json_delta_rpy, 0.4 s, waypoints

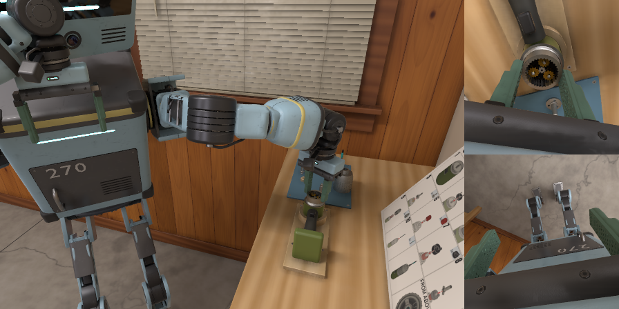R 299 2 370, 0 0 -100, 0 -100 0, 110. L 373 564 102, 0 0 -100, -96 -29 0, 45. Base. Camera 930 72 615, -80 35 -48, 40 92 -1

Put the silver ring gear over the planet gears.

{"right": {"position": {"x": -0.1, "y": 0.0, "z": 0.0}}, "left": {"position": {"x": 0.1, "y": 0.1, "z": -5.8}, "grip": 0.33}, "base": {"forward": -0.1, "left": 0.1, "turn_left": 0.0}}
